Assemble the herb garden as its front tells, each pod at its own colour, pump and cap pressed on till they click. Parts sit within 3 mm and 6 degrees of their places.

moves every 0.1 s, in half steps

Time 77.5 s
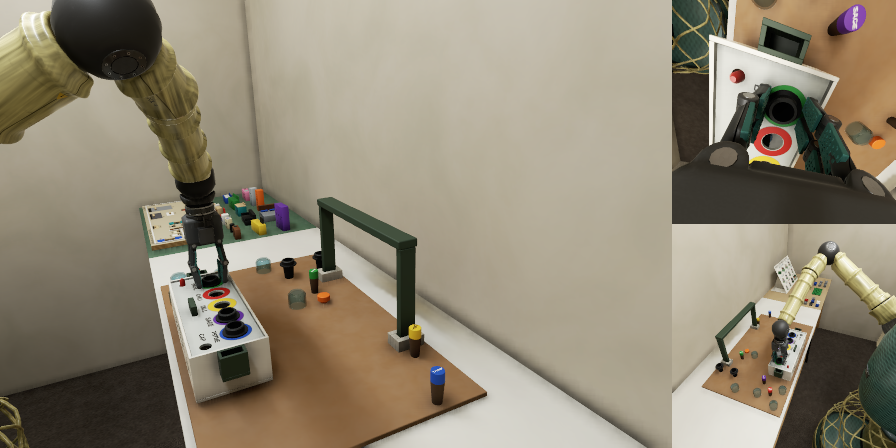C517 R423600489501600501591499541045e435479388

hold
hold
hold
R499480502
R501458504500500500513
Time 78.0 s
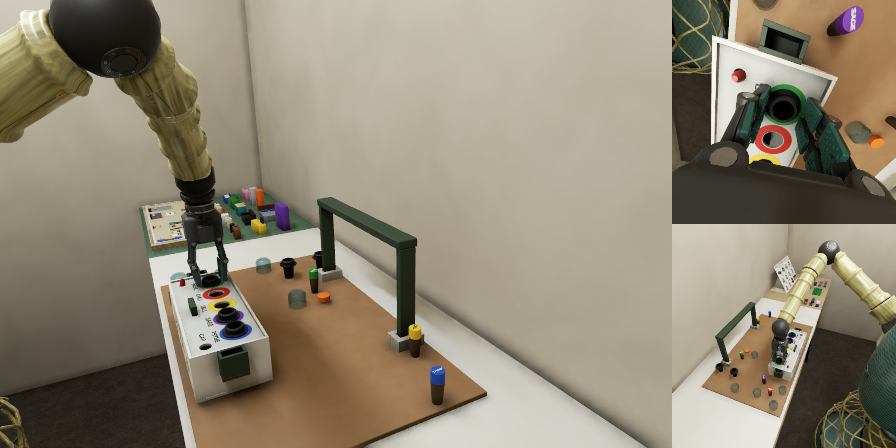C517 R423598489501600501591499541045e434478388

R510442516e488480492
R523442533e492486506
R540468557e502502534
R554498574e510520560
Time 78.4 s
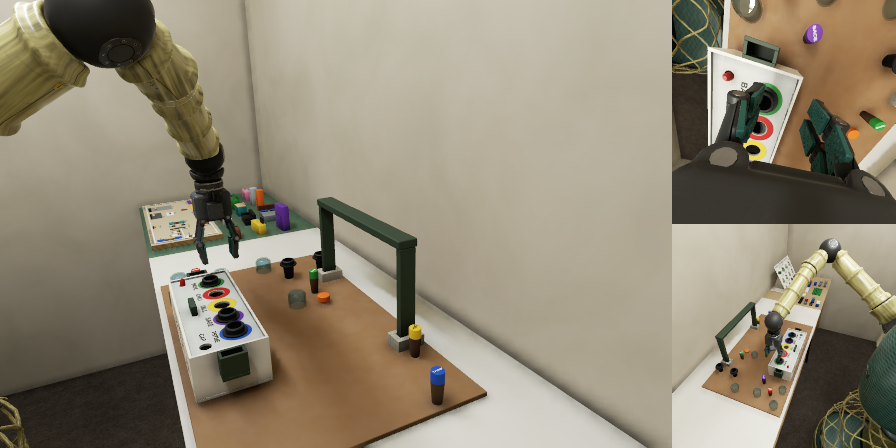C517 R429589497501600501591499541058e433475390

R558516582498500499500e513534571
R558518582e510534573
R556516579e506532571
R556516579e504534571
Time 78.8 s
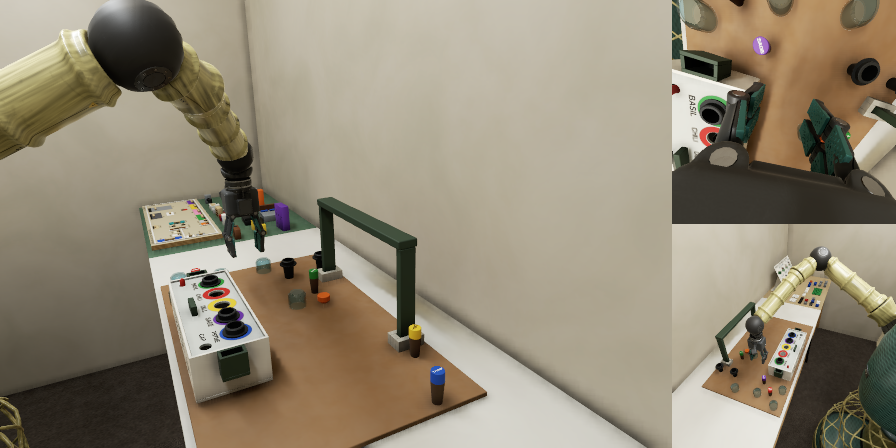C517 R442592515500600499591500541058e435482405

R558518582e504540573
R560518582e502542572
R558518580e499544573
R556518579e495544574
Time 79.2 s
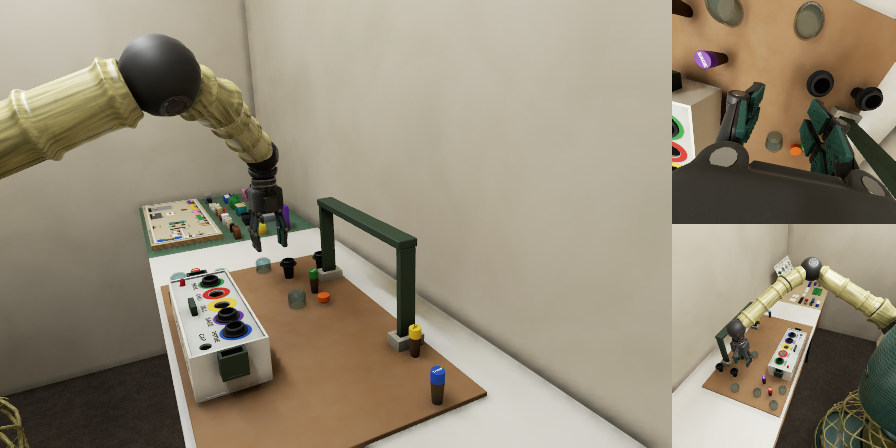C517 R455595532500600499591500541058e436492421

R550520573e494546570
R543524562e494546563
R529530541e497538543
R515532519e499526523
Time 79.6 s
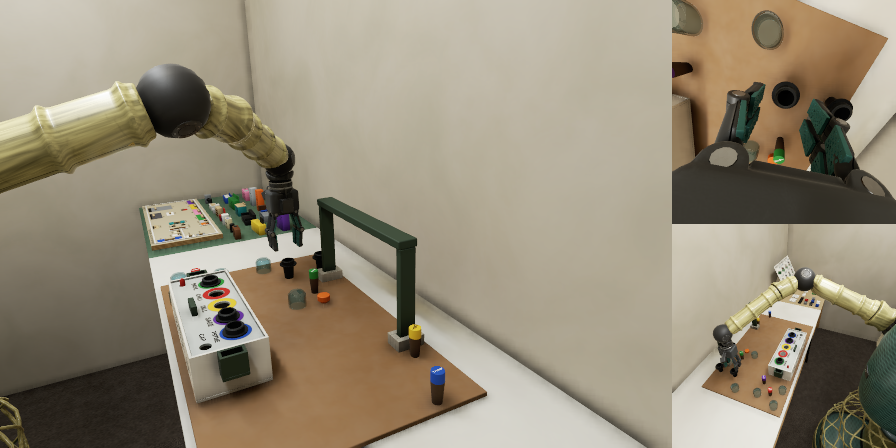C517 R462601543500600500591500541058e434501434

R505522504e501514509
hold
R500500500
hold
hold
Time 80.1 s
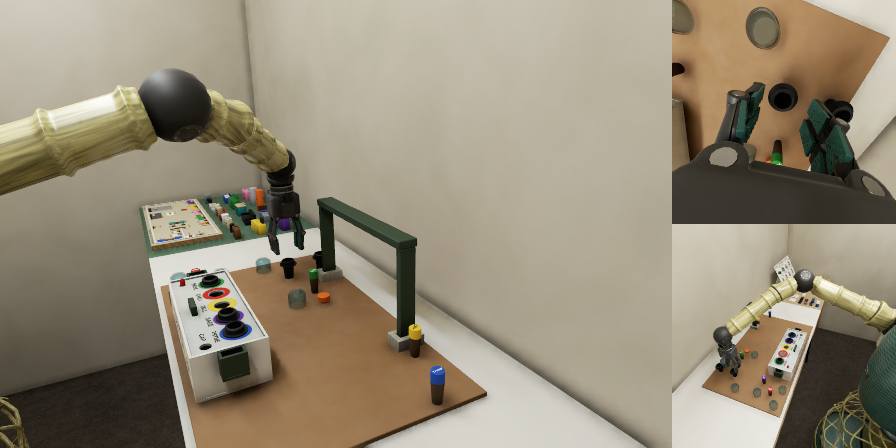C517 R463603543501600500591499541058e434503435

hold
R496516499498500499500
R494534498
R496542501
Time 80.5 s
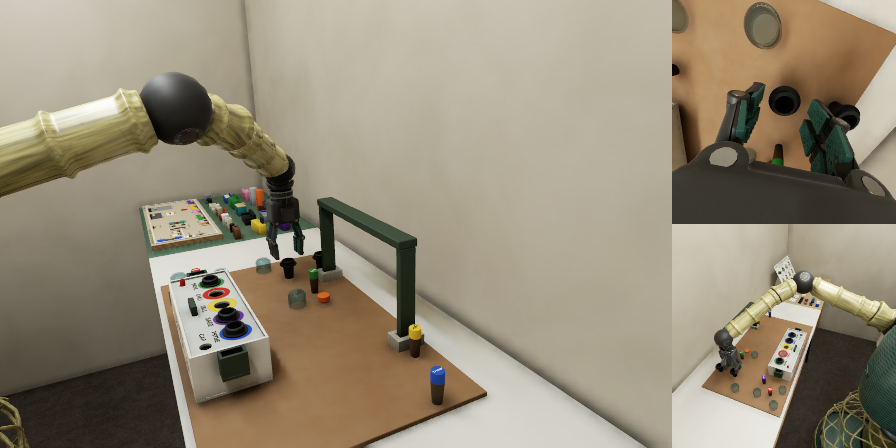C517 R462607543501600499591499541058e434504436

R500534500
R498524499
R498516499
Re503508499
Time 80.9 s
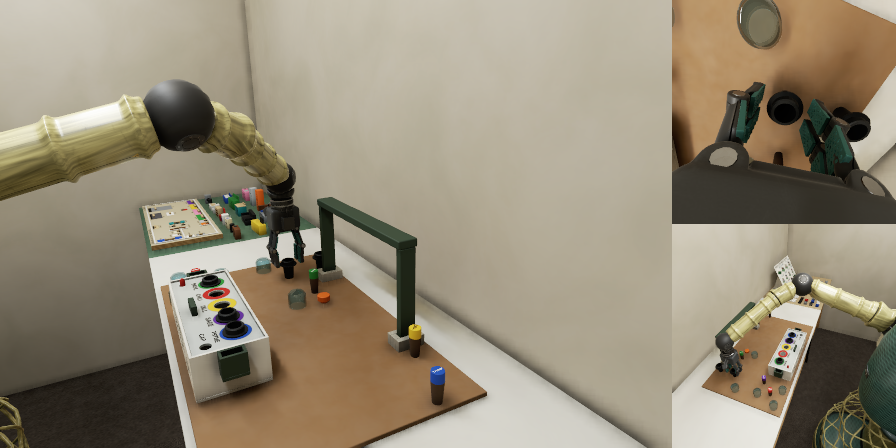C517 R462612543501600499591499541058e435507437

R500502500
hold
R500500500501500498474
hold
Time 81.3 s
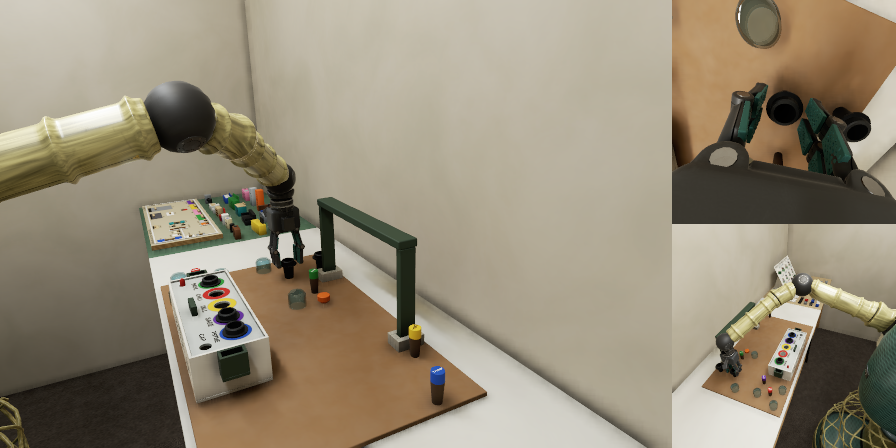C517 R463612543502600499591498541043e435508437

hold
hold
hold
hold
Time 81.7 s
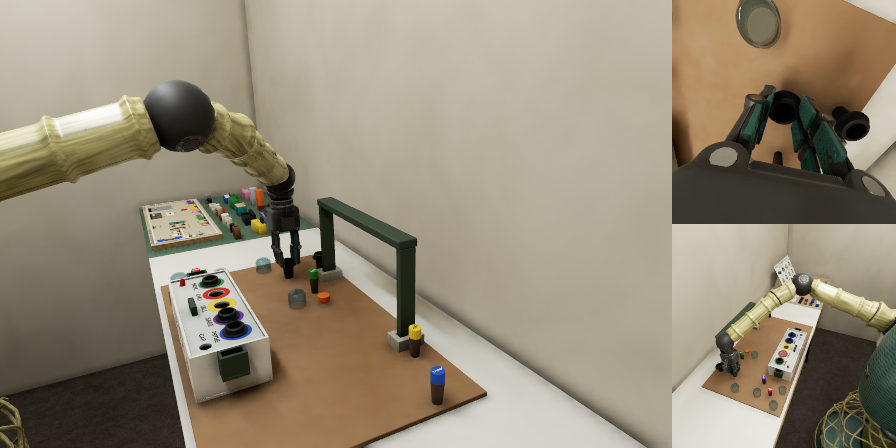C517 R463612543502600499591498541033e435507437

R500482500
R499458497
R495430490e499460479
R486418477e499448464
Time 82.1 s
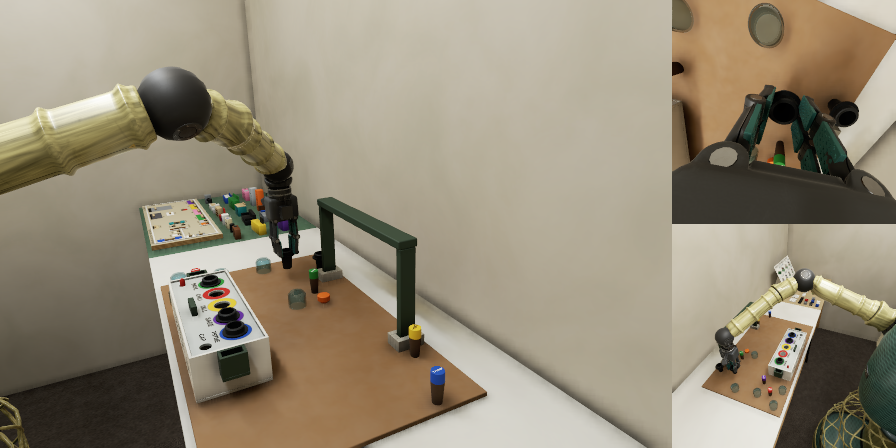C517 R462602542502600499591498541033e434502434

R477422453e501438444
R469440433e504442428
R461460418e506448418
R457474413e504454417
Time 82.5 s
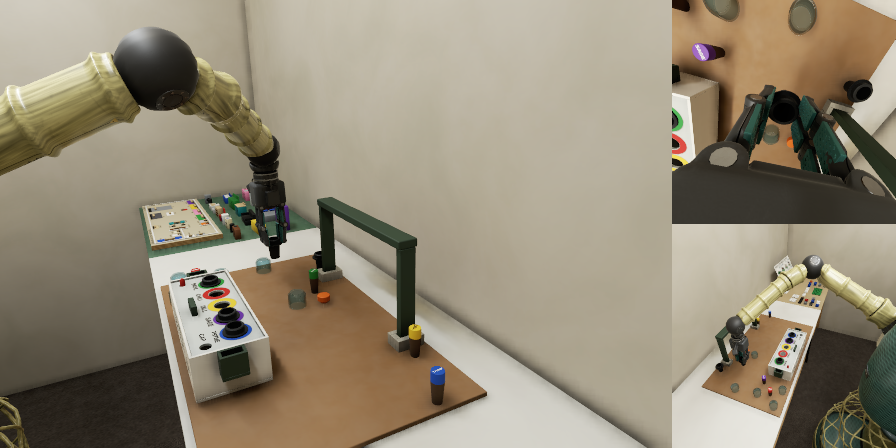C517 R455590527503600500591498541033e435489420

R455480410e502458415
R455482410e500462416
R456482408e496464415
R456482408e494468416
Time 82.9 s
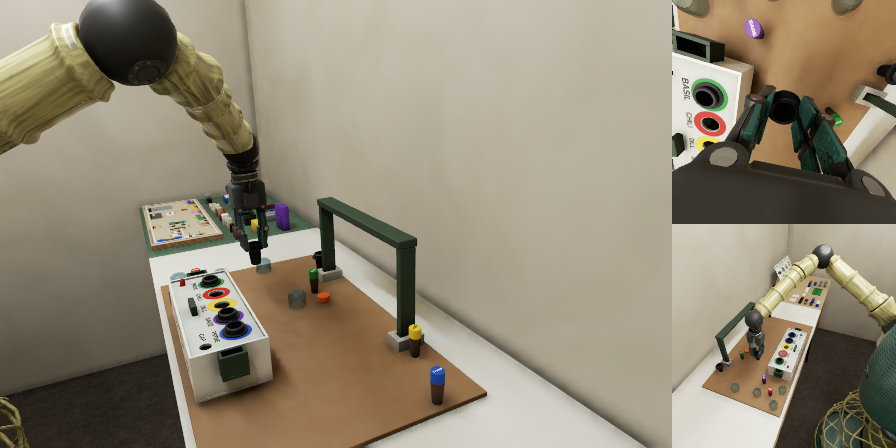C517 R445586508503600500591497541033e435480401

R455482410e492472415
R455482410498500499500e490474415
R456482408e486476413
R455482410e483478415
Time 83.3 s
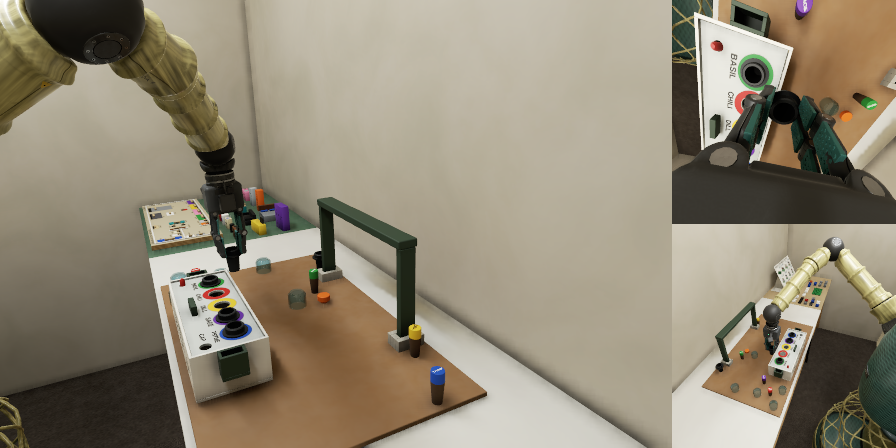C517 R435582488504600500591497541033e432474382

R457486417e484484419
R465494428e487492431
R476512450
R487526475
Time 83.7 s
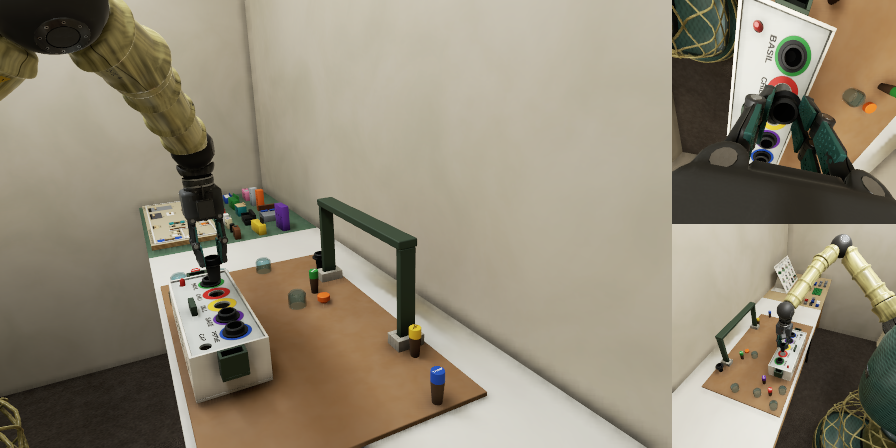C517 R429583475503600500591497541033e429472368

R496522492
hold
R498500499
hold
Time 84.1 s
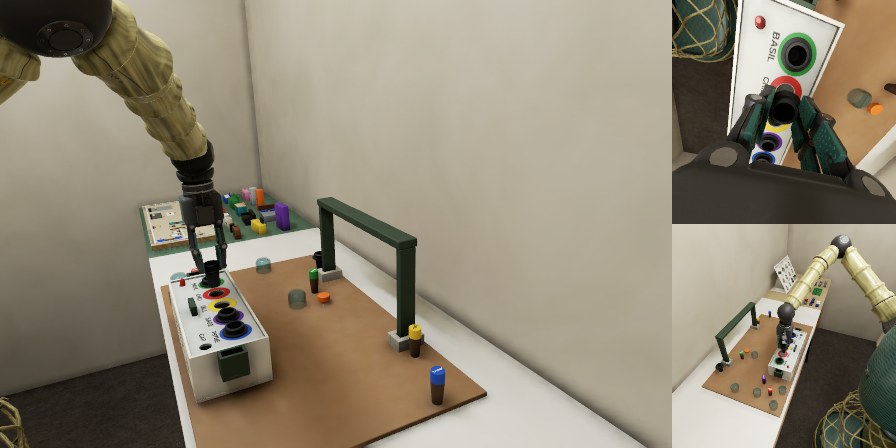C517 R429585474503600499591498541033e430473368

R500502500
R501518503501500503500
R503536503503500503500
R502546501e517526507
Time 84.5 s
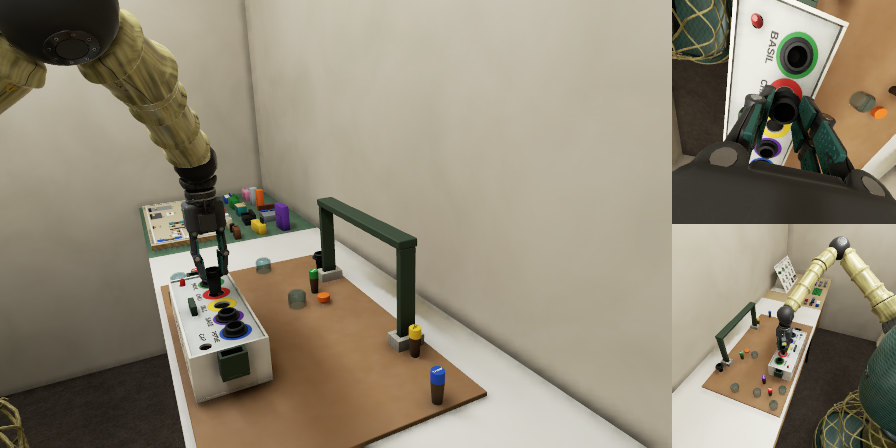C517 R429590475501600501591498541033e431475369

R500548500e515524511
R500542500e513522513
R500534500
R500522500
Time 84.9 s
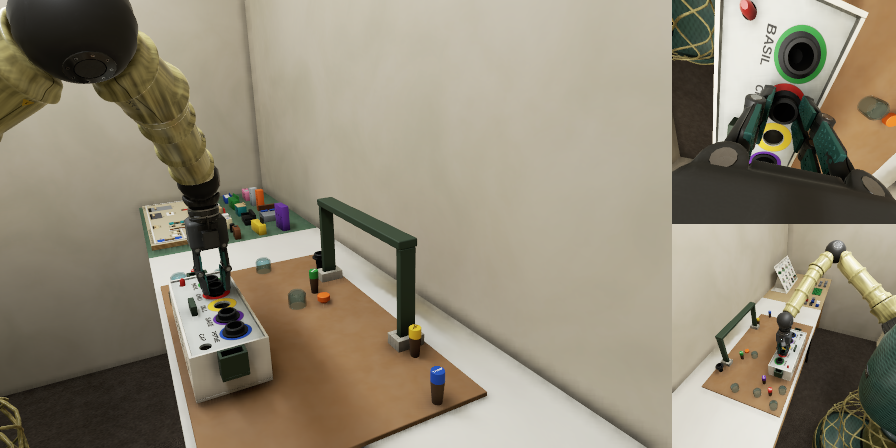C517 R429599474502600500591498541033e434480371

R498516499
R497508501
R499502502500500500512
R500502500
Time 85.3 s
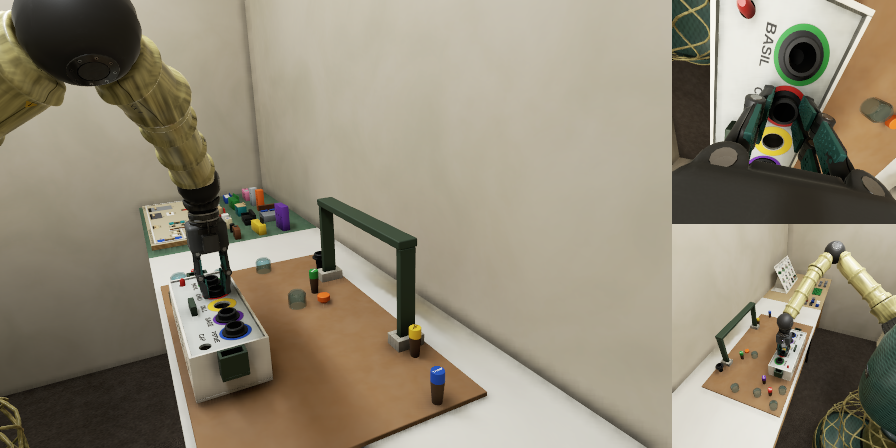C517 R429600475502600501591498541038e434480372

hold
hold
hold
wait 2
R500474500
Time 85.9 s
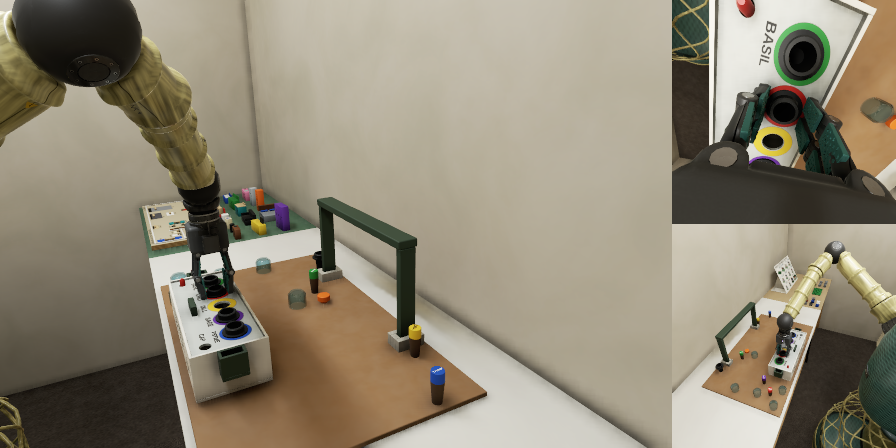C517 R429600474501600500591499541046e434481372

R501448504500500500513
R501430523500496500500e486474498
R506428548500494500500e491478520
R517454577500490500500e501490557
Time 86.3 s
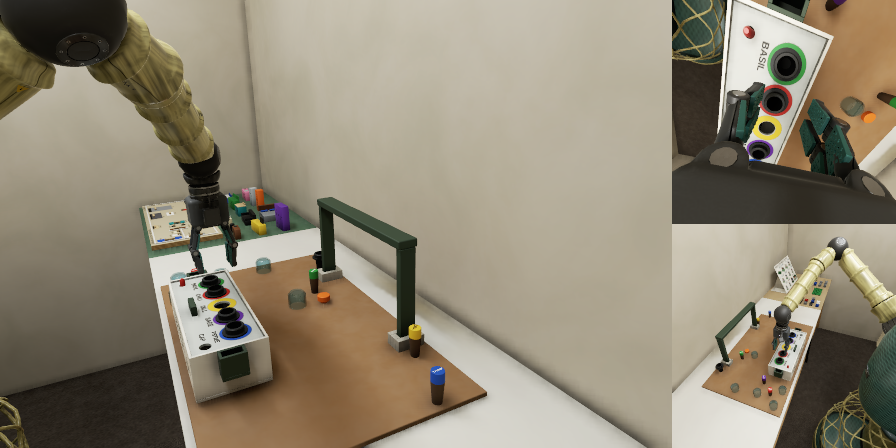C517 R430585481502600501590498544059e432475372

R525484598498486499500e511506590
R530502609498484499500e514518599
R536504608500484500500e513524597
R541506601500484500500e510528592
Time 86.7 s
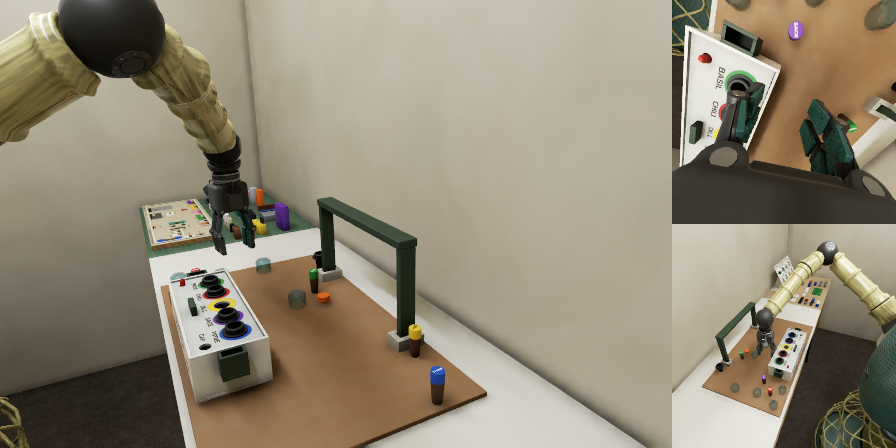C517 R438585504501600500584499554059e434478392

R546506599500484500500e508532587
R553506597501482498500e507536584
R560506595501482498500e505540582
R567506591503484499500e502542578
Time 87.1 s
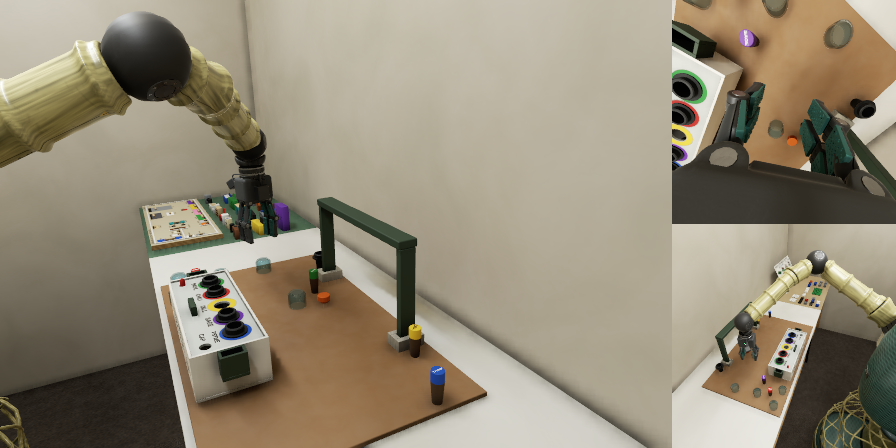C517 R450586524501600499576500565059e436486411

R571506586503484499500e500546578
R577506580501484498500e498550577
R582506577501484498500e496554578
R586506572501484498500e491556579
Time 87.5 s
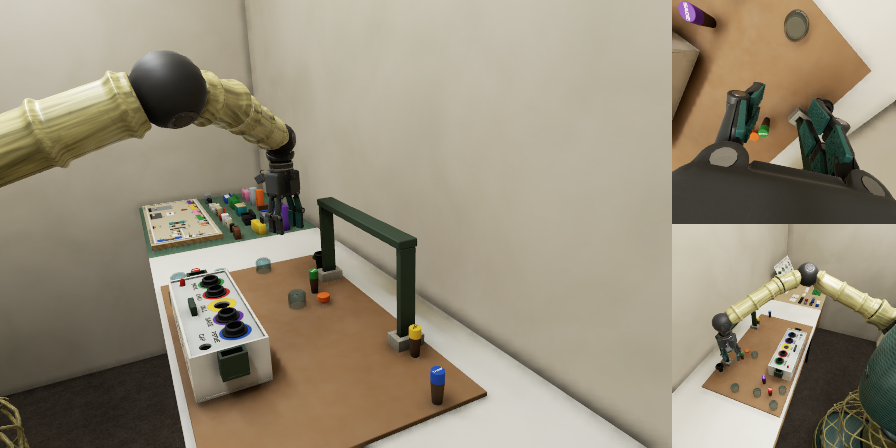C517 R466587541500600499568500573059e435497428

R588506566501484498500e487558580
R587508557501486498500e483558579
R581512549501488496500e480558574
R557524533501490496500
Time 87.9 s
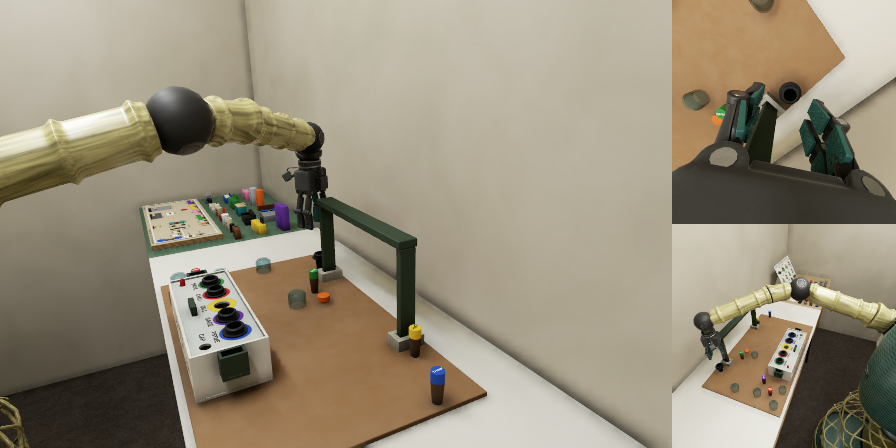C517 R484588553500600500560500580059e432510445

R531534516
R514524502
R504508499
hold
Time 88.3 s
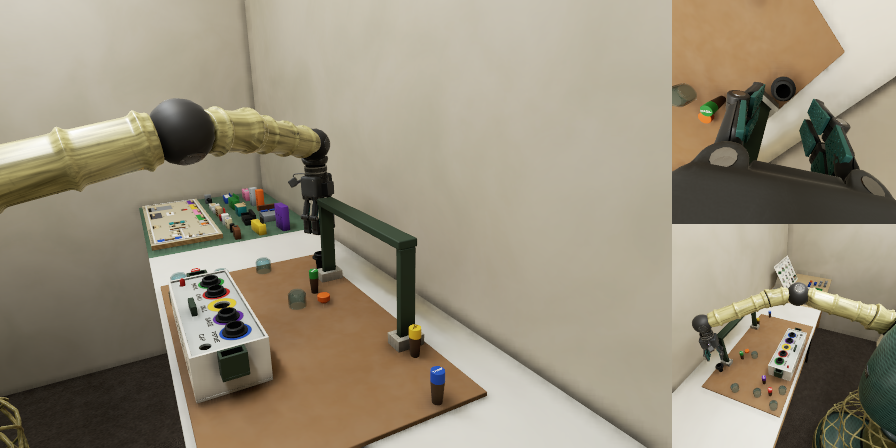C517 R486592554501600500559499581059e430515449

hold
R496520499
R492540498
R492552498
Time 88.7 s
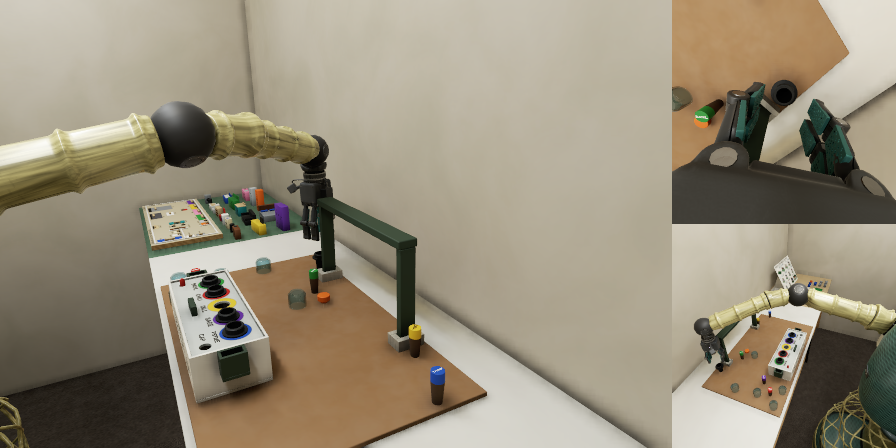C517 R485598554502600500559499581059e431516449

R496552499
R498550499503500499500
R500544500e506526496
R500534500500500500500
